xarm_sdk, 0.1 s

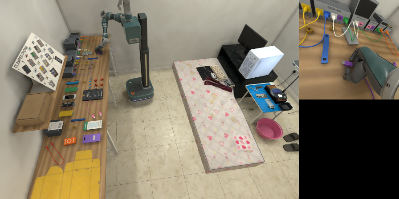R 459 -177 -4, 15 20 -97, 81 -58 0, 14, tips 17 26 106, 18 67 108, 6 44 75, -10 40 66, -22 39 59. Base. Camera 262 1647 1305, -15 -58 -80, -97 26 -1
arm.set_servo_cartesian([458.5, -177.5, -4.0, 180.0, -14.5, 54.2])
arm.set_gripper_position(124)
arm.move_thumb(17.3, 26.5, 106.3)
arm.move_index(17.7, 67.3, 108.0)
arm.move_middle(5.9, 43.6, 74.5)
arm.move_ring(-9.8, 40.0, 65.9)
arm.move_little(-21.6, 39.1, 59.2)
base.move(0.0, 0.0, 0.0)

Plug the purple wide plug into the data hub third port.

arm.set_servo_cartesian([458.4, -177.1, -6.4, 180.0, -14.5, 54.2])
arm.move_thumb(17.3, 26.2, 106.2)
arm.move_index(17.4, 67.6, 108.1)
arm.move_middle(5.8, 43.8, 74.5)
arm.move_ring(-9.8, 39.9, 65.8)
arm.move_little(-21.1, 39.4, 58.6)
